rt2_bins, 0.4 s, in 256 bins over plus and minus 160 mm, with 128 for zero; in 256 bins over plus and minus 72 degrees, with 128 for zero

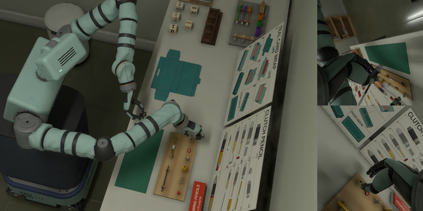R 736 -12 62, 0 0 -100, 100 8 0, 28, tips 12 19 104, 18 59 105, 4 60 105. L 522 -11 134, 80 -12 -59, 35 89 30, 10, tips 13 -26 105, 17 -49 105, 3 -48 105. Base. Camera 794 -969 1777, -11 52 -84, 97 24 2

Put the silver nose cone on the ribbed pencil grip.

0 128 128 128 128 128 128 166 128 128 128 128 128 128 128 128 128 127 132 139 156 111 106 254 128 128 128 128 128 128 128 128 128 128 128 128
